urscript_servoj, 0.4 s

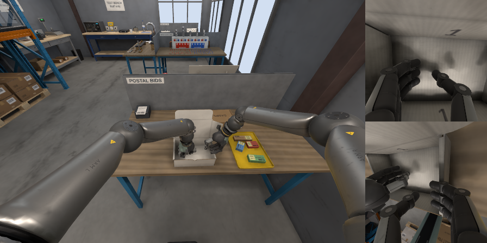R joints 87 36 -114 72 -47 25 -137, 612 -180 98, 0 44 -90, 0 -90 -44, 22, tips 0 -23 145, 23 16 145, 0 16 145, -23 16 145. L joints 80 -8 -119 48 -54 1 -119, 633 -43 27, 21 -4 -98, -3 -100 4, 24, tips 0 21 145, 23 -21 146, 0 -20 146, -23 -20 147. Torso joints 811. Base. Camera 128 -2 746, 75 -2 -66, -3 -100 0
servoj([1.5165, 0.6232, -1.9931, 1.2598, -0.8184, 0.4437, -2.3936]) # right
rq_move(211) # right
set_thumb([0.000, -0.023, 0.145]) # right
set_index([0.023, 0.016, 0.145]) # right
set_middle([0.000, 0.016, 0.145]) # right
set_ring([-0.023, 0.016, 0.145]) # right
servoj([1.3940, -0.1377, -2.0815, 0.8405, -0.9474, 0.0107, -2.0824]) # left
rq_move(207) # left
set_thumb([0.000, 0.021, 0.145]) # left
set_index([0.023, -0.021, 0.146]) # left
set_middle([0.000, -0.020, 0.146]) # left
set_ring([-0.023, -0.020, 0.147]) # left
set_torso([0.811])
set_base([0.000, 0.000, 0.0000])

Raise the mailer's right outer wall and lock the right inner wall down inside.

servoj([1.5046, 0.6254, -1.9919, 1.2514, -0.8083, 0.4580, -2.4001]) # right
rq_move(166) # right
set_index([0.023, 0.039, 0.149]) # right
set_middle([0.000, 0.039, 0.149]) # right
set_ring([-0.023, 0.039, 0.150]) # right
servoj([1.3784, -0.1355, -2.0854, 0.8363, -0.9300, 0.0070, -2.0839]) # left
set_thumb([0.000, 0.022, 0.145]) # left
set_ring([-0.023, -0.030, 0.150]) # left
set_torso([0.808])
set_base([0.000, 0.000, 0.0002])
